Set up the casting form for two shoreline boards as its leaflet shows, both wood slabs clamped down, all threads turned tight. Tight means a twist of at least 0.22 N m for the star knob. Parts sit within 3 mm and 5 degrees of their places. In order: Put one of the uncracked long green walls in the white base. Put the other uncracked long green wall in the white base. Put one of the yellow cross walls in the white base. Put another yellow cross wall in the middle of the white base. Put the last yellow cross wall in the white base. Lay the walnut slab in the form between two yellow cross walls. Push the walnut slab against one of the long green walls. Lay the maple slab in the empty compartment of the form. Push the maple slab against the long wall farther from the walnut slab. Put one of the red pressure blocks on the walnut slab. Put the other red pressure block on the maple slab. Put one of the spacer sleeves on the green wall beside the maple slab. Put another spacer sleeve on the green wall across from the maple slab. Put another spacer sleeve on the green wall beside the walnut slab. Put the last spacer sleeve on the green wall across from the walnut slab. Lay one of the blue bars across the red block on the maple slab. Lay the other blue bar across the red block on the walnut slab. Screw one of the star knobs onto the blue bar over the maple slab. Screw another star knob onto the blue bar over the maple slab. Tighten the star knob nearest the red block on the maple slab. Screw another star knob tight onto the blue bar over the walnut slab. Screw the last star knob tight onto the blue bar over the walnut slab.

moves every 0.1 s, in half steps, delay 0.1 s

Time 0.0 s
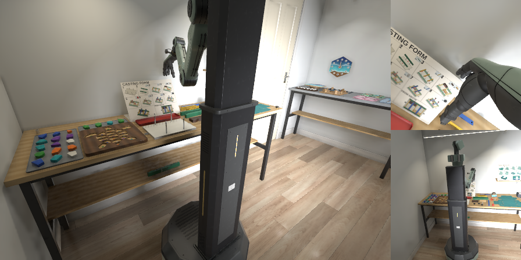C523 R452546636500600500439500580115t519487648i527625649m505626650r484626645e494540549

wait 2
Ri501500500m501500500r500488501
Ri502500500m502500500r500451492
Ri503500500m502500500r502430465
Rm502500500r503439437
Rr504471444
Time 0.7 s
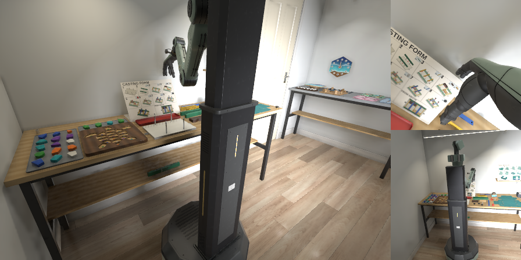C523 R452546636500600500439500580115t519487648i530625649m507626650r483564625e494540549

hold
Rr500500491
Ri500499500
R510508498t500504501i500494501m500496500
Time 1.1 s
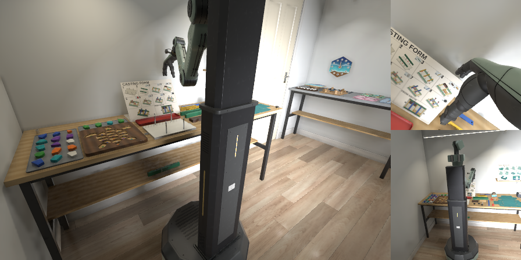C523 R452546636500600500439500580115t519487647i530625649m508626650r487549581e494540549

R523522493t500507501i500491501m500493500
R540540488502500502500t500510501i500489500m500490500
R558556485505498503500t500510500i500489500m500489500
R570566480505498503500t500510500i500489500m500489500
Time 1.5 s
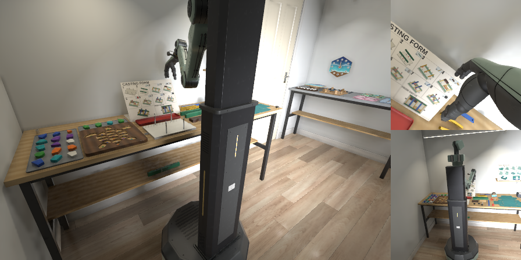C523 R457551635500600501439499579104t520494649i530615650m508619650r487548580e498544546

R573568480505500503500t500511500i501490500m500489500
R571570480503500504500t500511500i500489500m500489500
R571570480503498504500t500511500i500489500m500489500
R572570482505498503500t500511500i500489500m500489500
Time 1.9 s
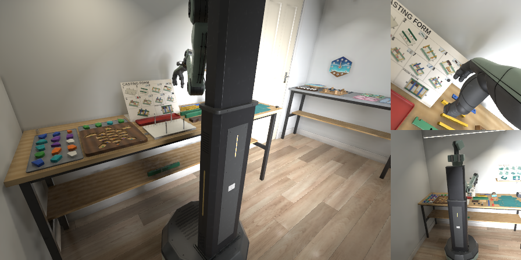C523 R473566631497600504439495579077t520507649i531602650m508605650r487548580e507552533

R572570482505500503500t500510500i500489500m500489500
R571570480505500503500t500510500i500494500m500489500
R573570480504500501500t500509500i500495500m500494500
R571570480504500501500t500508500i500496500m500495500
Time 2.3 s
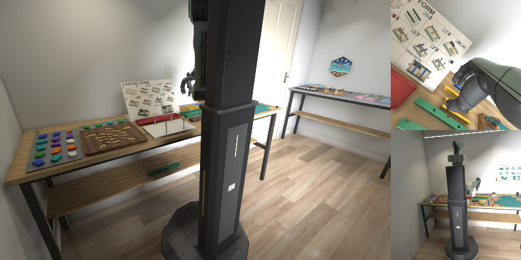C523 R489582627493599508438490578051t520520649i531589650m508591650r487548580e513557521

R572570482505500503500t500503500m500496500
R570570482t500499500i500499500m501500500
R568570483502498502500t500504499i500497499m500497499r500500499
R554562483502498502500t500501500i500499500m500499500
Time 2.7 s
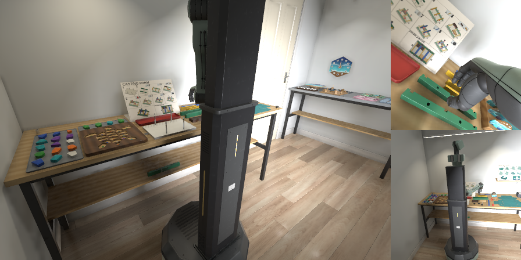C523 R505597623491599511438486577041t520526649i530585650m508586650r487548580e517559513

R533546490t500503500i500498500m500498500
R516528497502500500500t500506499i500497500m500497500r500500497
R506512499t499500500i500501500m500500501r500500501
Rt500499500m500501500r500500501
